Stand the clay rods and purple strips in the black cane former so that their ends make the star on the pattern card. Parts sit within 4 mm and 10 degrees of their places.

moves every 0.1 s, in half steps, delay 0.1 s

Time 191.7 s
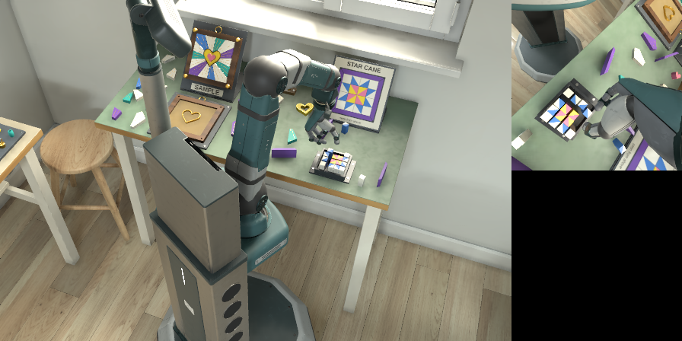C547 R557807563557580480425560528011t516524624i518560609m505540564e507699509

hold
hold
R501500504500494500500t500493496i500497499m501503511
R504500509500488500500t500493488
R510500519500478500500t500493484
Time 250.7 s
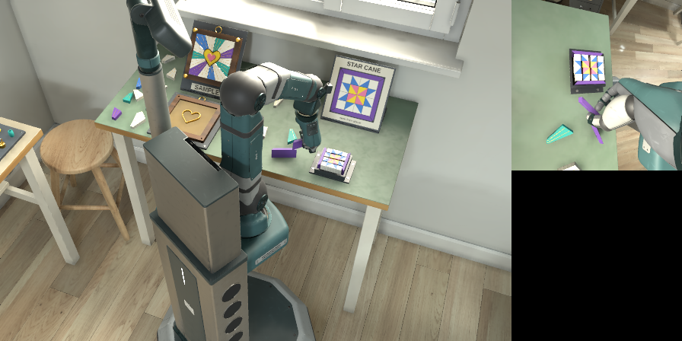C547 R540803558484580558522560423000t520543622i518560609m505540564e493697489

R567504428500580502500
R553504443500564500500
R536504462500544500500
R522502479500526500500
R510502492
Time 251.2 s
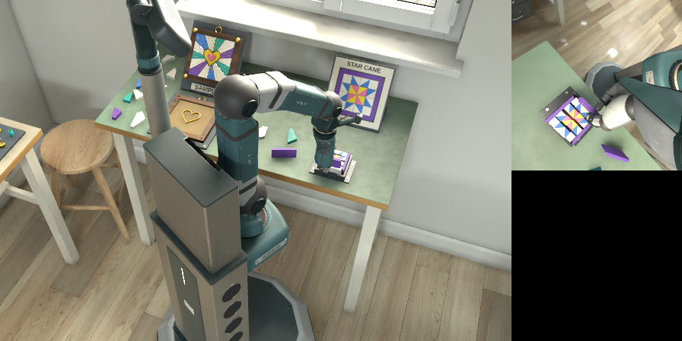C547 R555804543518580558476560424000t520543622i518560609m505540564e491697489

hold
hold
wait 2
R500502500498500501500
R500508500497498503500
R502516500497496503500
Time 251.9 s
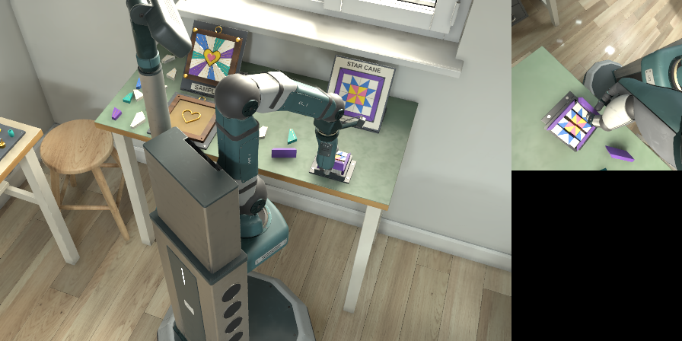C547 R556805543519580556474559424000t520543622i518560609m505540564e493697490

R502522500
R501522502
R501518502500500502500
R501510504
R502504507500500500500
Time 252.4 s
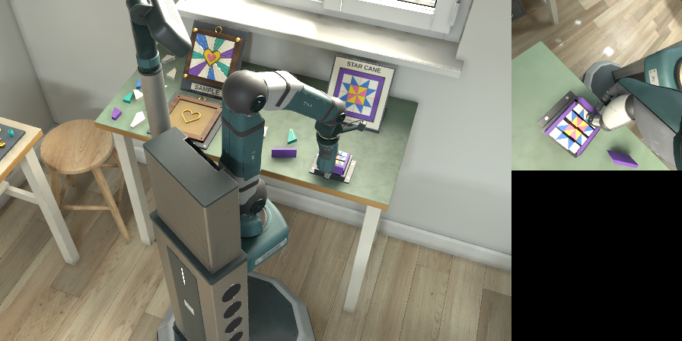C547 R556809543516581556474558423000t520543622i518560609m505540564e496697493

R502502509
R504500509
R504500507
R503500505
hold
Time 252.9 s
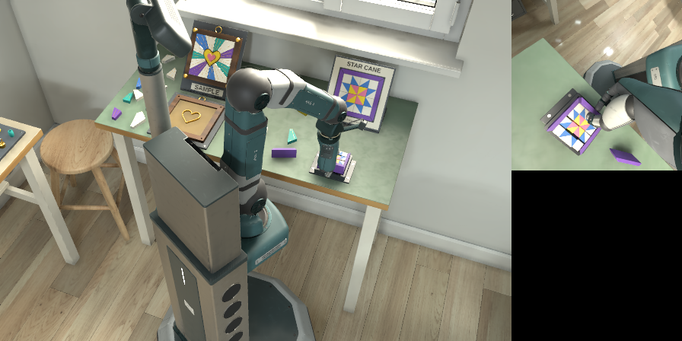C547 R557810545516581556474558423000t520543622i518560609m505540564e498697495

hold
hold
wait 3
R500500502498502501500
hold
R500502502
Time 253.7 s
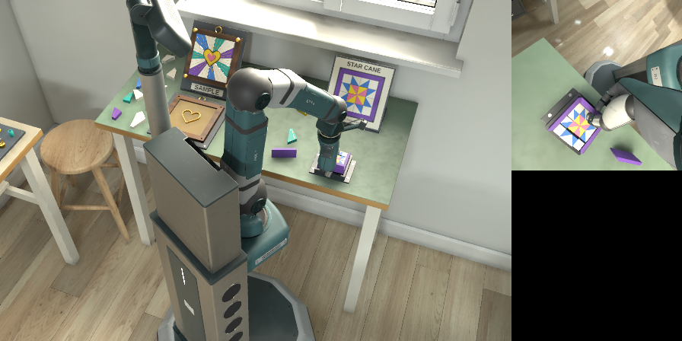C547 R557810545516582555474558423000t520543622i518560609m505540564e498697495

R500504500
R500506500
R500508500
R500510500
hold
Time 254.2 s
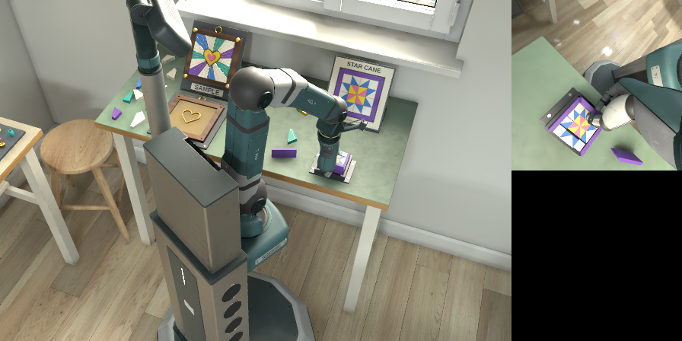C547 R557811546516582555473557423000t520543622i518560609m505540564e499697496

hold
R500502500t504504499
hold
hold
Rt503496500i500500501
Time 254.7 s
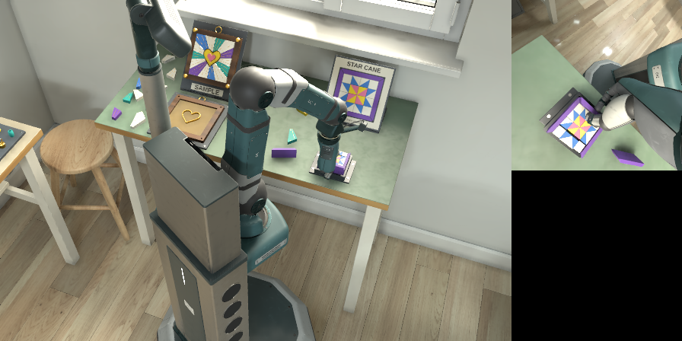C547 R557812545516582555473557423000t521542622i518559609m505540564e500697496

Rt502498499i500501500
Ri500500499
Rt500499499i500500499
Rt499498500
Rt498495501
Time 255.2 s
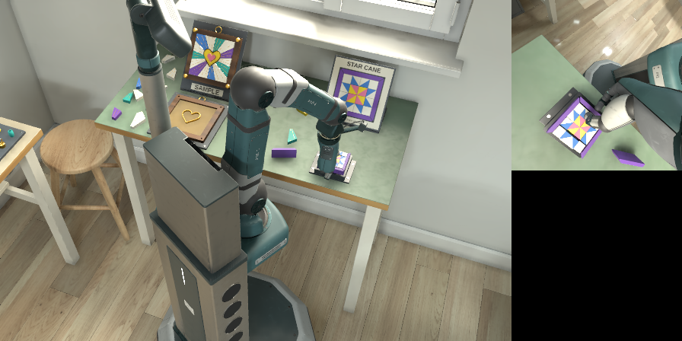C547 R557812546516582555473557423000t523540621i518559608m505540564e500697496

hold
Rt498496501
Rt499497500
Rt499497500
hold
hold
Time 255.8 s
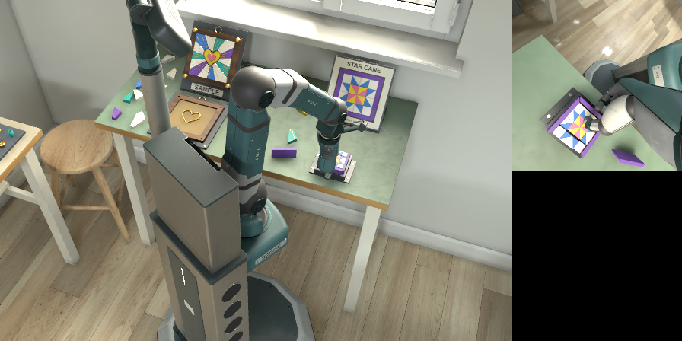C547 R557812546516582555473557423002t520533622i518559608m505540564e500697496

R500498500t500501500
R500494500t500501500
R496486499500500498500
R491478502503498497500
R475474510503494497500
R455476522503488497500
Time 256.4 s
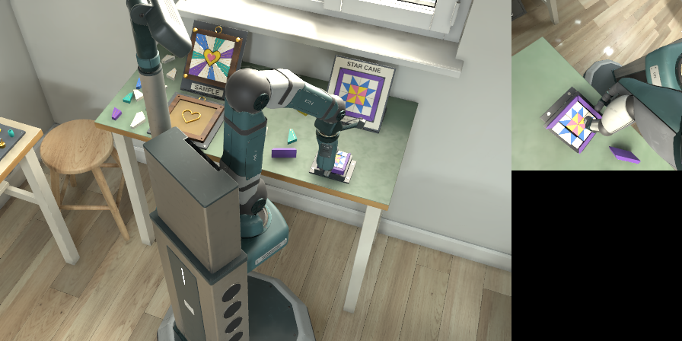C547 R556809546517581556475559423001t520533622i518559608m505540564e497697494

R429486536503480497500
R410496546502474499500
R401504552500472500500
R401508552500472500500
R415512545500476500500
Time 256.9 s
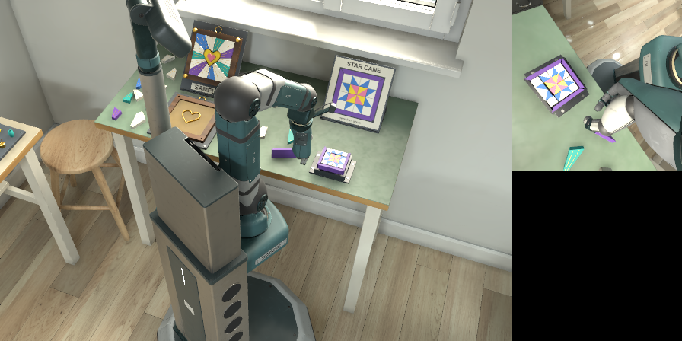C547 R535807557507580560491560421001t520533622i518559608m505540564e492697487

R436514534500480500500
R460514521500488500500
R481510512500494500500
R493506504
hold
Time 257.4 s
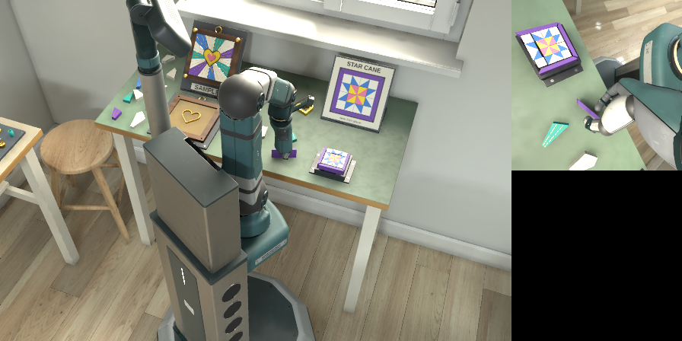C547 R522810564500580560501560420001t520533622i518559608m505540564e494697490

hold
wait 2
R500508500
R500516502
R499526504
R500532502
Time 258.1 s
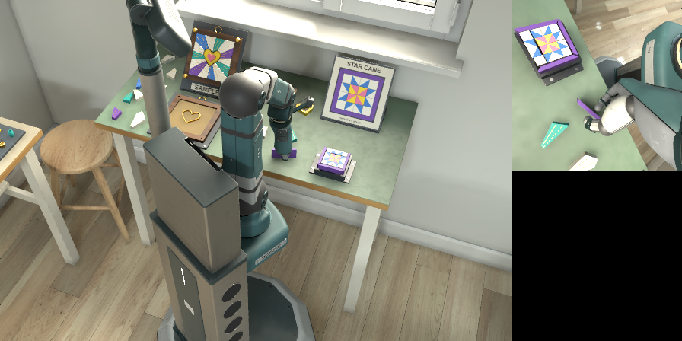C547 R522812564500580560501560420001t520533622i518559608m505540564e495697492

R500528502
R499518504
R499508504
hold
R502500500
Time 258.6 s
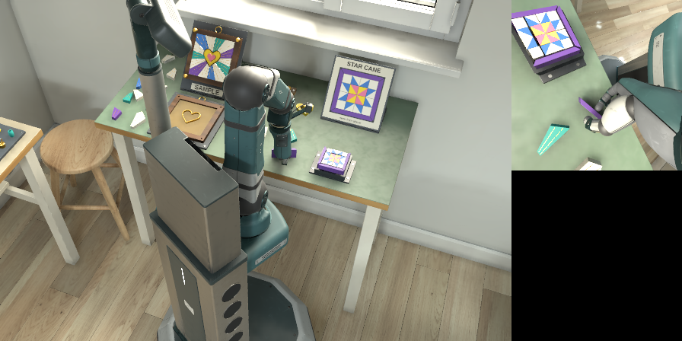C547 R522817565500580560501560420001t520533622i518559608m505540564e496697497

hold
hold
hold
hold
Rt500507499
hold
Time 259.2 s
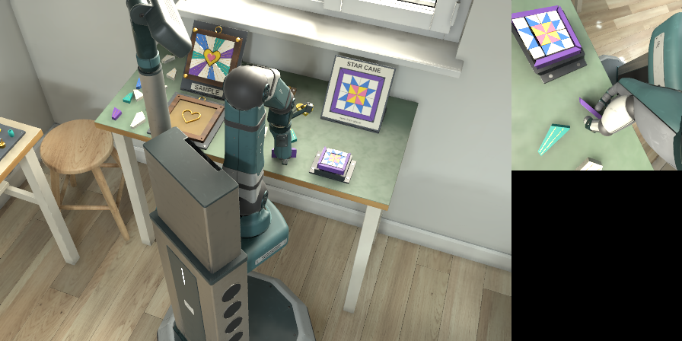C547 R522817565500580560501560420001t520534622i518559608m505540564e496697497

Rt501507499
Rt501507498
Rt501507498
Rt502507498
hold
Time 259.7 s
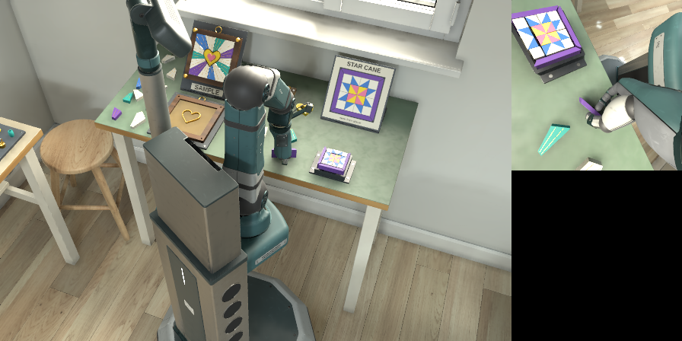C547 R522817565500580560501560420000t521542621i518560608m505540564e496697497

hold
R500498502
R500494502t501505498
R500480500i500498500
R500464498500498500500
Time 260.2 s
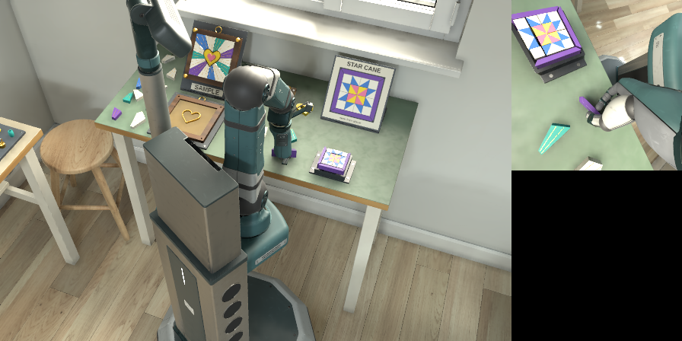C547 R522817565499580560501560420000t522544621i518561609m505540564e496697496

R502452499500494500500
R506448499500488500500
R516454500500472500500
R527466498500456500500
R537482501500438500500
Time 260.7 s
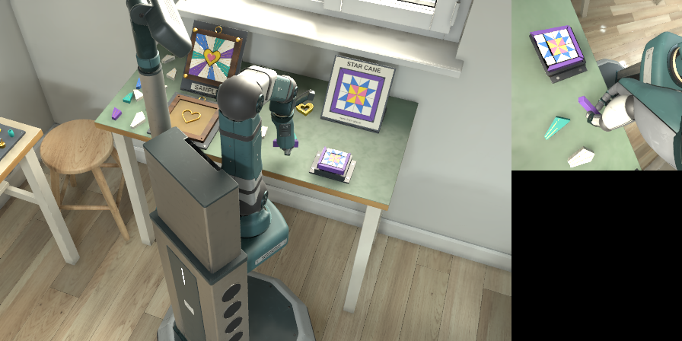C547 R524805565491580560513560421000t522544621i518561609m505540564e493697487

R541494500500426500500
R546500499500422500500
R546502499500420500500
R547500501500418500500
R547500501502418500500
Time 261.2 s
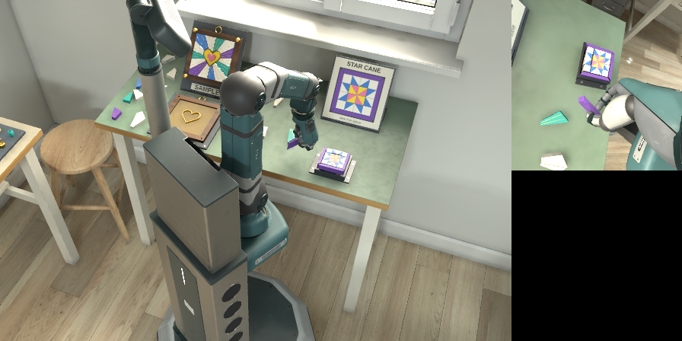C547 R534803564455580540559560446000t522544621i518561609m505540564e496697494

R545500501502420499500
R545502503502420499500
R545500503500418500500
R545500503500418500500
R542500504500418500500
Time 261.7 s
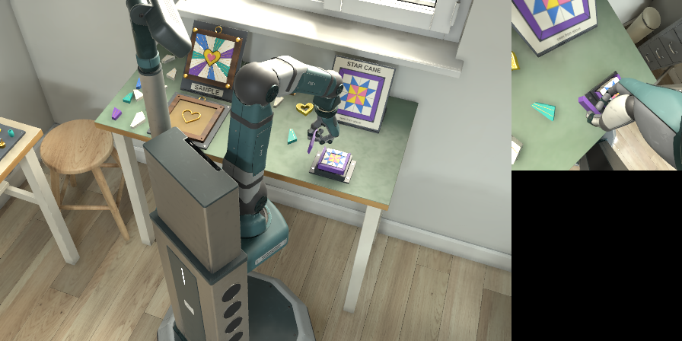C547 R545803563440580500580560500000t522544621i518561609m505540564e505698503

R542500504500420498500
R542502504500420498500
R540502504500418500500
R540500504500418500500
R538500503500422500500
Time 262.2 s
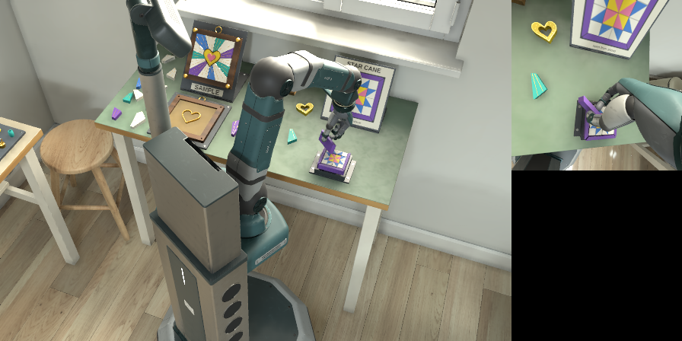C547 R557804562455580460559560553000t522544621i518561609m505540564e513701510

R533502502500432498500
R526504502500444498500
R518502502500464500500
R510502500500480500500
R504500499500492500500
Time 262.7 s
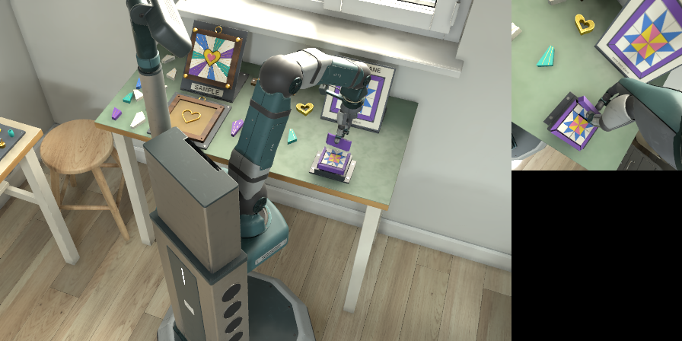C547 R565804562480580444527560575000t522544621i518561609m505540564e516702513

hold
R500500500
hold
hold
R498502501503496497500
R498504501506492493500
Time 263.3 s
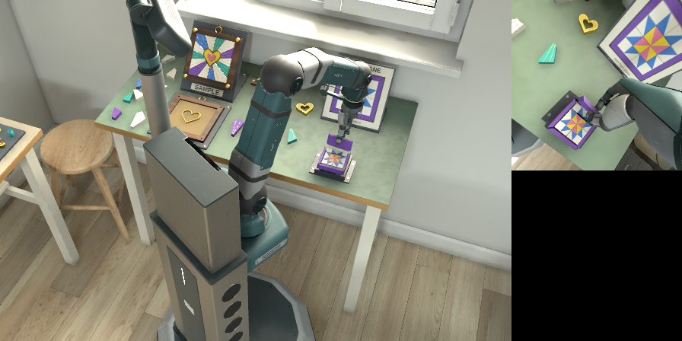C547 R565804562481580443526560576000t522544621i518561609m505540564e516702514

R498510501508490492500
R498516501508490492500
R498522500
R499522498
R499518496
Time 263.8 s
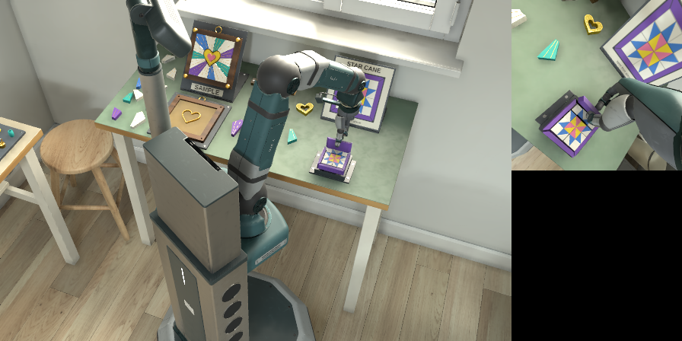C547 R565809562490584447523554581000t522544621i518561609m505540564e515702512

R497510495
R496504493
R498500491
R498500493
R499500496
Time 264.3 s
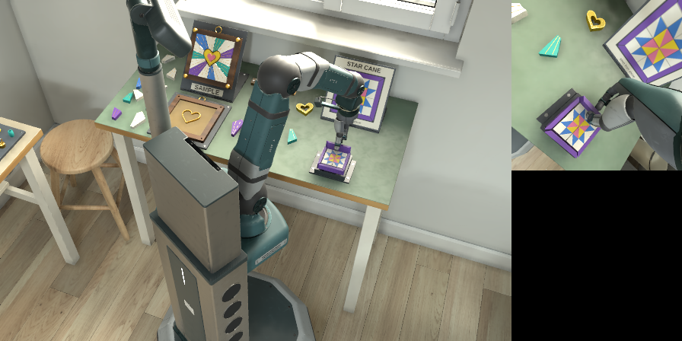C547 R564810561490584447523554581000t522544621i518561609m505540564e514701512

hold
hold
hold
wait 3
R500500498498500501500
R499500498495500505500
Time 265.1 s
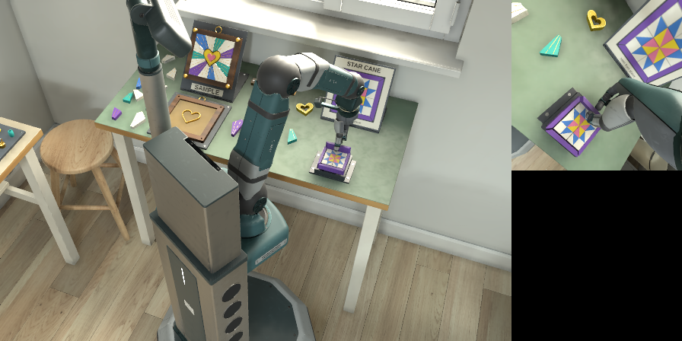C547 R564810560490584447523554581000t522544621i518561609m505540564e515701512

R500500498494500507500
R500500498
R500502498498500501500
R499506498
R500508500
